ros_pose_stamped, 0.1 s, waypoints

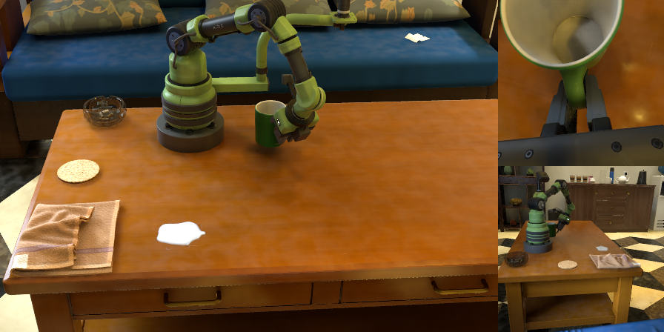R 140 229 78, -52 -24 -82, -41 91 0, 14. Camera 1489 36 866, -84 7 -54, 7 100 1
pose: {position: {x: 0.1404, y: 0.2293, z: 0.0782}, orientation: {x: 0.200, y: -0.933, z: 0.065, w: 0.292}}
gripper: {position: 0.0138}

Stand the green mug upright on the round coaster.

pose: {position: {x: 0.1740, y: 0.1565, z: 0.0833}, orientation: {x: 0.282, y: -0.910, z: 0.089, w: 0.291}}
gripper: {position: 0.0000}
